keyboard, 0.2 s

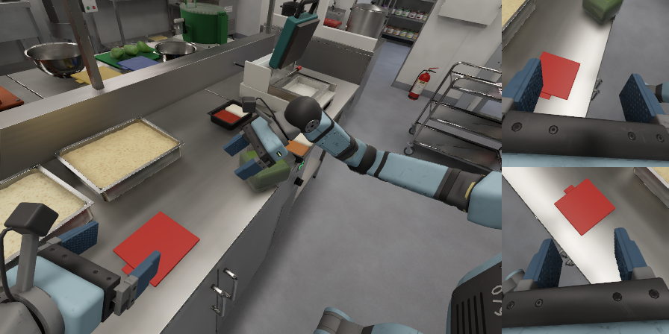R 7 354 403, -75 61 -25, -40 -12 91, 64. L -149 330 165, 31 41 86, 93 5 -36, 94. Camera 620, 7 67 73, 99 -11 0

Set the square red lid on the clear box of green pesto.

R> a35 f22 s22 i1 q4 l2
